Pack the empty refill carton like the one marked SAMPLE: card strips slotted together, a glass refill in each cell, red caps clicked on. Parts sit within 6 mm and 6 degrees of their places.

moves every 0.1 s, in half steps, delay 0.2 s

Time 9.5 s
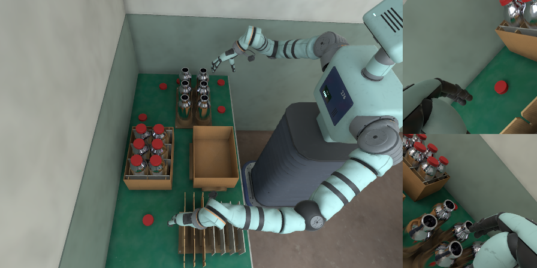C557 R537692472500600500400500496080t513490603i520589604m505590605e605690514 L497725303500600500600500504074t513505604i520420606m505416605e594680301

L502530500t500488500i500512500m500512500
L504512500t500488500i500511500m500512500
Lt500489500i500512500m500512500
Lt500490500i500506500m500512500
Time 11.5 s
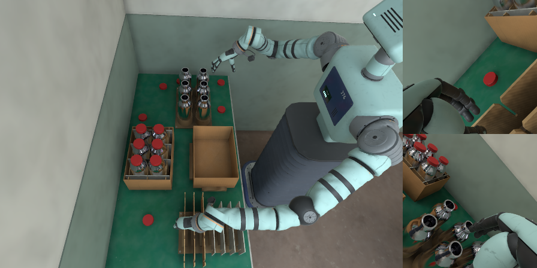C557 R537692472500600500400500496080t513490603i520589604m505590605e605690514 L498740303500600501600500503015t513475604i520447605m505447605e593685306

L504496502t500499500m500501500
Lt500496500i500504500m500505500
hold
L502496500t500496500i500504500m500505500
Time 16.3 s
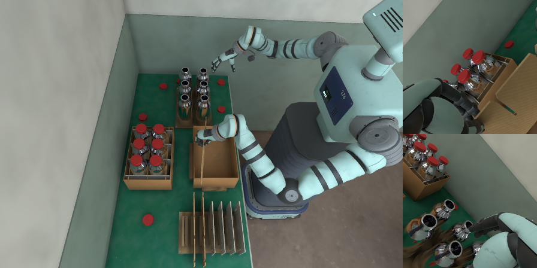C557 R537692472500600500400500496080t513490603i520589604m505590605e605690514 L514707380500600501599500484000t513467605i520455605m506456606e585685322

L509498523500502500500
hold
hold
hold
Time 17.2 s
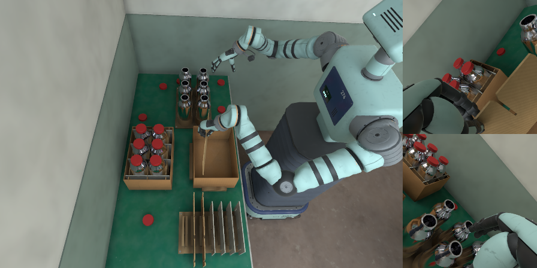C557 R537692472500600500400500496080t513490603i520589604m505590605e605690514 L516707389500600500598500482000t513467605i520455605m506456606e583686329

hold
hold
L502512498499508510500
L502530498499516516500
L502540498501510512500
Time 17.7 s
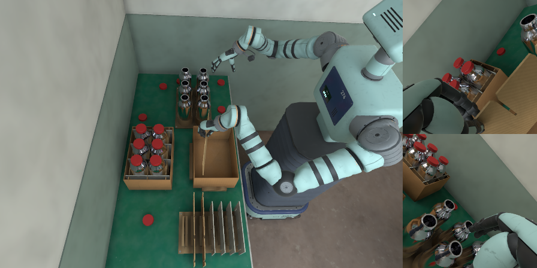C557 R537692472500600500400500496080t513490603i520589604m505590605e605690514 L516707389500600500598500482000t513467605i520455605m506456606e583686329

L502544498502500506500e514516495
L496552498500488508500e514520505
L492558498501478512500
L492560502501476512500
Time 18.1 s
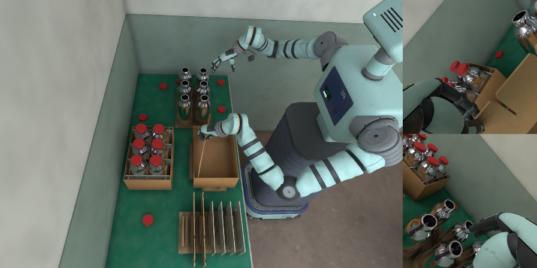C557 R537692472500600500400500496080t513490603i520589604m505590605e605690514 L516716389491600501597508476000t513467605i520455605m506456606e587690326

L492560502501476512500
L494558500501480512500
L496554498499486510500
L498548498
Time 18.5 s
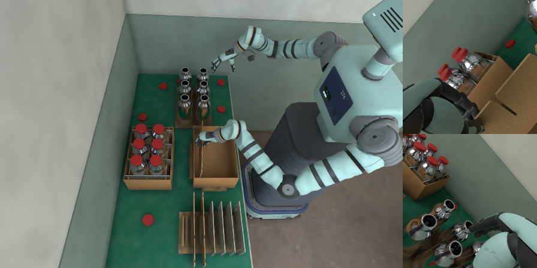C557 R537692472500600500400500496080t513490603i520589604m505590605e605690514 L513730389483599499598517493000t513467605i520455605m506456606e592697330

L500536500
L502518498
hold
hold
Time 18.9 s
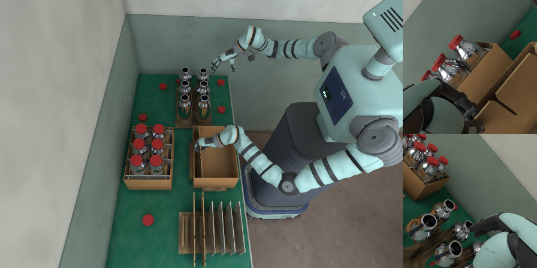C557 R537692472500600500400500496080t513490603i520589604m505590605e605690514 L512741389479598497598521499000t513467605i520455605m506456606e594700334

hold
L504500498502498504500
L504502498502498506500
L502502498
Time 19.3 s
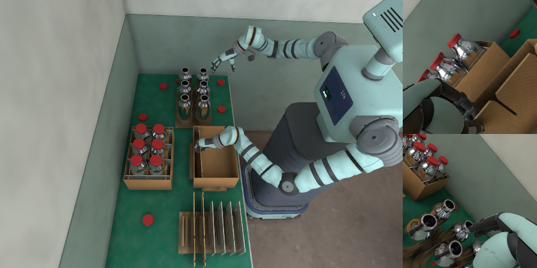C557 R537692472500600500400500496080t513490603i520589604m505590605e605690514 L512742389479598497598521500000t513467605i520455605m506456606e594700334

L502502498
hold
hold
hold
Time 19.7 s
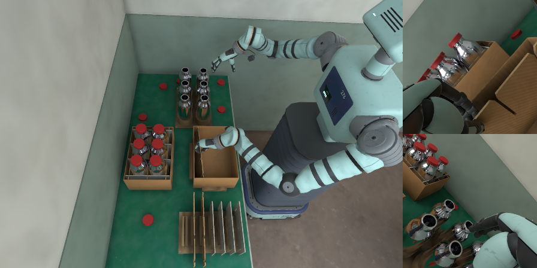C557 R537692472500600500400500496080t513490603i520589604m505590605e605690514 L512743389477597498597523500000t513467605i520455606m506456606e595701334

L500494500e494492498
L500488500
L502490498
hold
hold
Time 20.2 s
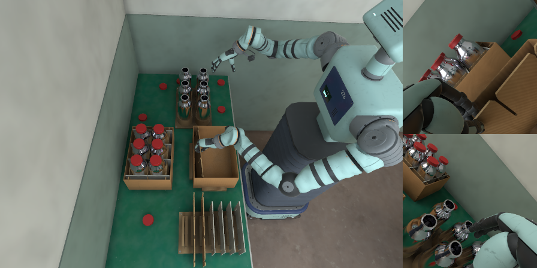C557 R537692472500600500400500496080t513490603i520589604m505590605e605690514 L512742389477597498597523500000t513467605i520455606m506456606e594700333

L502500498500502498500
L502502498
L502502498500502498500
L502502498
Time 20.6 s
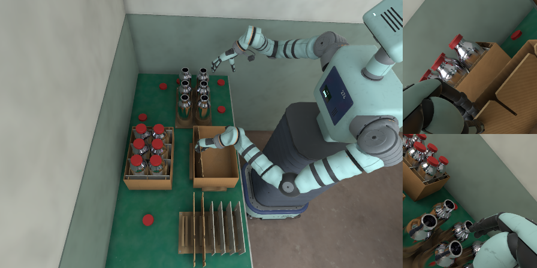C557 R537692472500600500400500496080t513490603i520589604m505590605e605690514 L512742389477597498597523500000t513467605i520455606m506456606e594700333

hold
hold
Lt500497499i500501499m500502499
Lt499500500i500501500m500501500
Lt500501500i500499500m500499500
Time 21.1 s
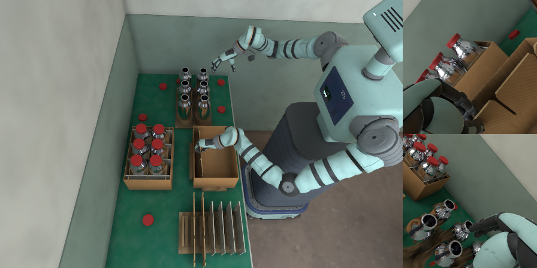C557 R537692472500600500400500496080t513490603i520589604m505590605e605690514 L512743389478598498598522499000t513468605i520455605m506456606e594700333

Lt500502500i500498500m500498500
Lt500502500i500497500m500497500
Lt500503500i500497500m500497500
Lt500505500i500495500m500493500
Lt500503500
hold
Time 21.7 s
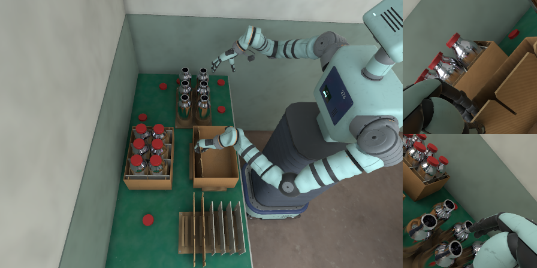C557 R537692472500600500400500496080t513490603i520589604m505590605e605690514 L512743389478598498598522499005t513470605i520452606m506453606e594700333

hold
hold
hold
L504492498499494514500m500500499
L506488496501490526500
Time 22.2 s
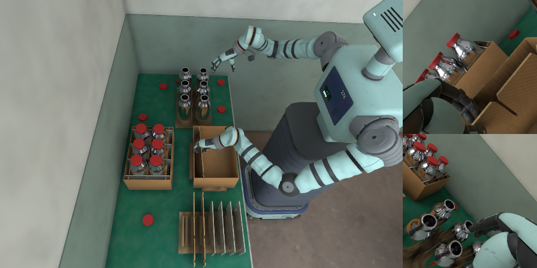C557 R537692472500600500400500496080t513490603i520589604m505590605e605690514 L512743389478598498598522499013t513473605i520448605m506448606e594700333

L506486496502490530500
L502486498502490530500
L490490499501492520500
L482496499
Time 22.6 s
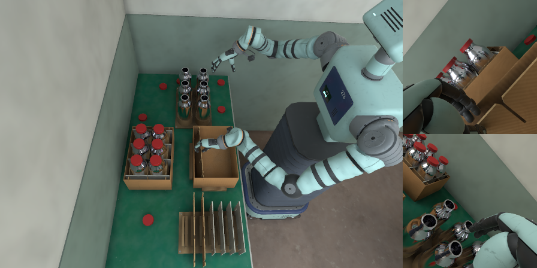C557 R537692472500600500400500496080t513490603i520589604m505590605e605690514 L512741389461592497592539505013t513473605i520448605m506448605e598703333

L484498497
L490498497
L492496498
hold
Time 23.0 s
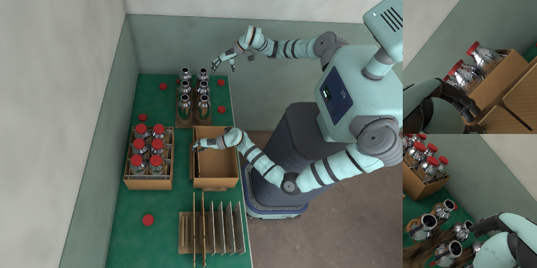C557 R537692472500600500400500496080t513490603i520589604m505590605e605690514 L509740389456590496589544508013t513474605i520448605m506448605e598704335

L498496498
L500496498
L504494498
L508494498
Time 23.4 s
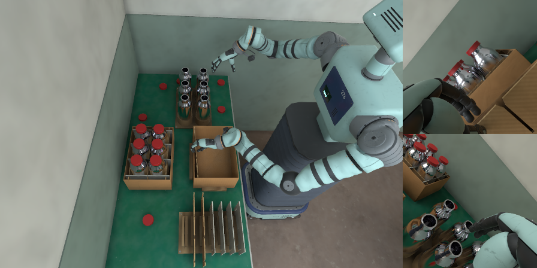C557 R537692472500600500400500496080t513490603i520589604m505590605e605690514 L507740388456590496589544508013t513474605i520448605m506448605e597703336

L506494498e496496494
hold
hold
hold
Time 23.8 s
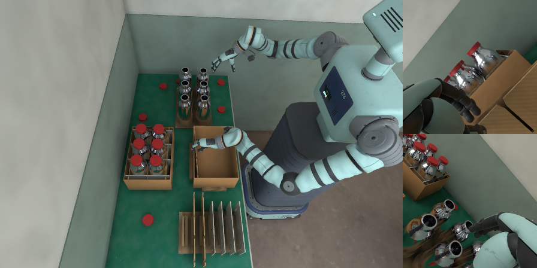C557 R537692472500600500400500496080t513490603i520589604m505590605e605690514 L508740388456590496589544508013t513474605i520448605m506448605e597703335

L506480498500502498500t500501500i500498500m500498501
L510462497500502494500
L509452480501504488500i500499500m500499500
L502452458501506484500
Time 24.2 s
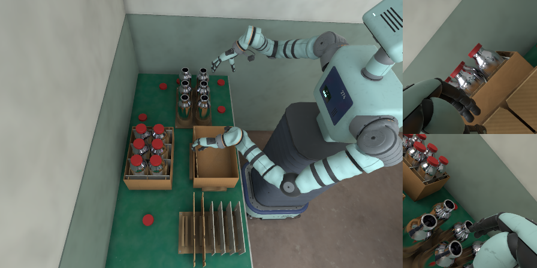C557 R537692472500600500400500496080t513490603i520589604m505590605e605690514 L509737388457590496590543507014t513474605i520447605m506447605e597703334

L498470430501504484500e495476442
L497488406501502486500e504476430
L498496398501500486500e510476428
L498498396501500486500e510472432
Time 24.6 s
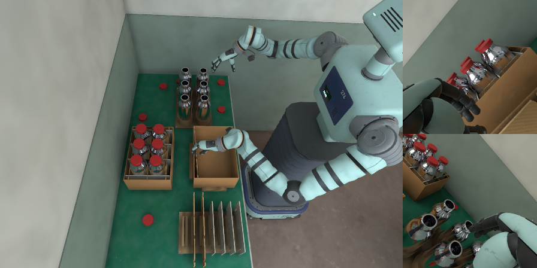C557 R537692472500600500400500496080t513490603i520589604m505590605e605690514 L509730377467594498594533504015t513474605i520447605m506447605e596699325

L498496398501500486500e512468435
L498496398501500486500e511464439
L498496398501500488500
L498496398501500488500
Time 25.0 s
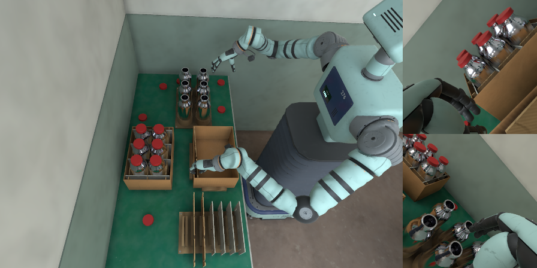C557 R537692472500600500400500496080t513490603i520589604m505590605e605690514 L509730354478597498597522504015t513474605i520447605m506447605e599693309

L498498400501502486500
L498498400501500486500
L498496398501500486500
L496496400501500486500
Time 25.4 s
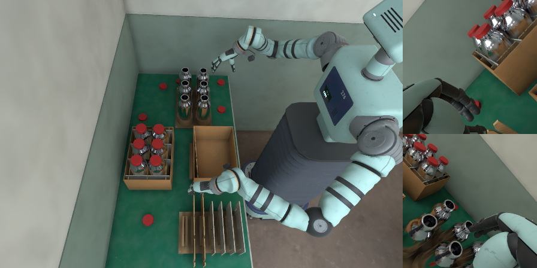C557 R537692472500600500400500496080t513490603i520589604m505590605e605690514 L508730331488599499599512503015t513474605i520447605m506447605e602685298

L497500404501500488500
L499506412501500488500
L499516442
L501524474
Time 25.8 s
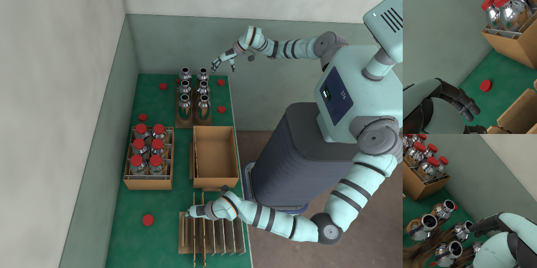C557 R537692472500600500400500496080t513490603i520589604m505590605e605690514 L508731309498600500600502503015t513474605i520447605m506447605e603678291

L502516492
hold
hold
hold
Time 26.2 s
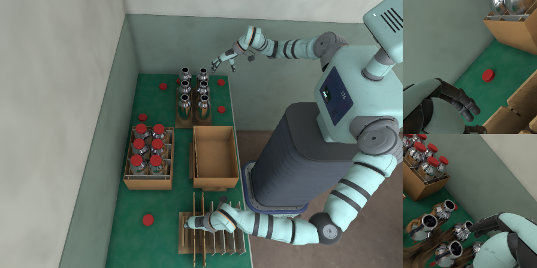C557 R537692472500600500400500496080t513490603i520589604m505590605e605690514 L507735303500600500600500503015t513474605i520447605m506447605e603678292

hold
L502498502
L502496504
hold
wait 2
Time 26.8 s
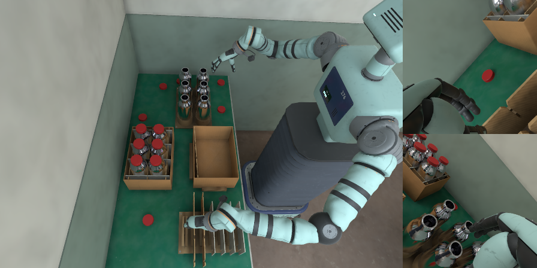C557 R537692472500600500400500496080t513490603i520589604m505590605e605690514 L507735304500600500600500503015t513474605i520447605m506447605e603678292

hold
Le499524514
Le505544526
Le504546530
Le502544534
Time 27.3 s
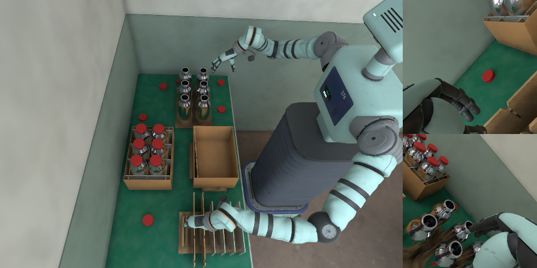C557 R537692472500600500400500496080t513490603i520589604m505590605e605690514 L507735304500600500600500503015t513474605i520447605m506447605e603680293

Le500542536
hold
hold
L502498500500500500500
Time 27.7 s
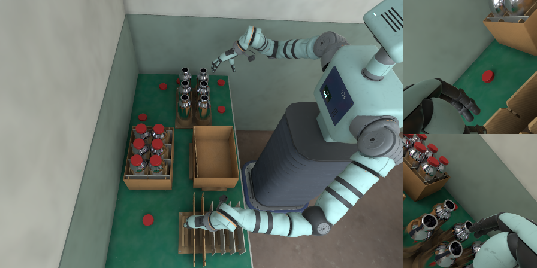C557 R537692472500600500400500496080t513490603i520589604m505590605e605690514 L507735304500600500600500503015t513474605i520447605m506447605e604690300

hold
hold
L500510502
L500524502
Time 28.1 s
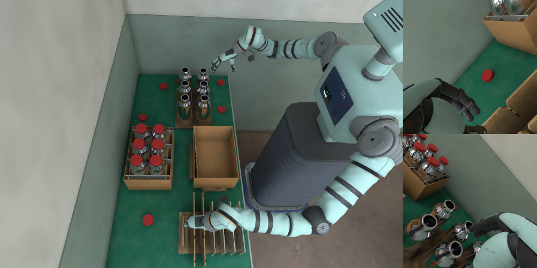C557 R537692472500600500400500496080t513490603i520589604m505590605e605690514 L508735303500600500600500503015t513474605i520447605m506447605e604690300

L502524502
L502518500498500500500
L502510500
hold
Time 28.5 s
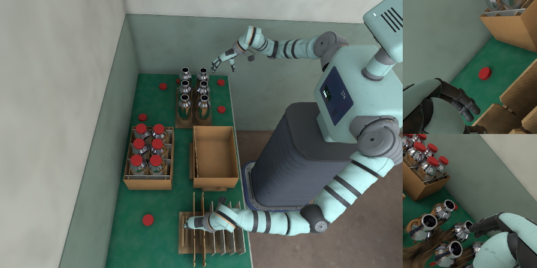C557 R537692472500600500400500496080t513490603i520589604m505590605e605690514 L507740304500600500600500503015t513474605i520447605m506447605e604691302

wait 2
Lt500494500i500505500m500505500
hold
Lt500494500i500506500m500505500
Lt500494500i500506500m500505500
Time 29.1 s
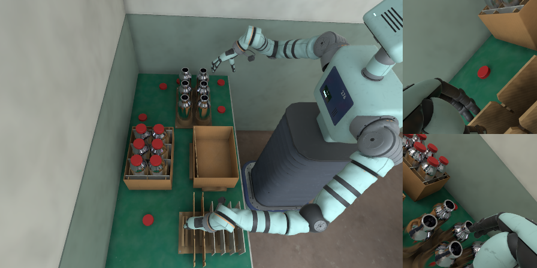C557 R537692472500600500400500496080t513490603i520589604m505590605e605690514 L507741304500600500600500503013t513474605i520447606m506448605e604692302

Lt500494500i500506500m500505500
Li500506499m500505500
Lt500496499i499503499m500501500
Lt500492496i499503498m499502498
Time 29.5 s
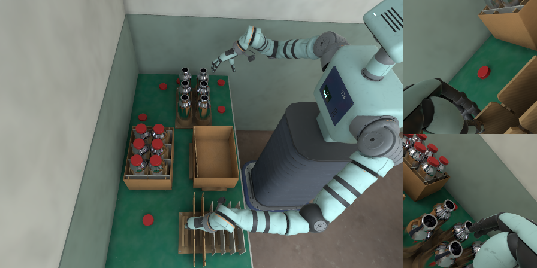C557 R537692472500600500400500496080t513490603i520589604m505590605e605690514 L507741304500600500600500503001t513467605i520454606m506454605e604692302

Lt501491496
Lt501490497i499505499m499504499
Li499506499m500504499
Li499505499
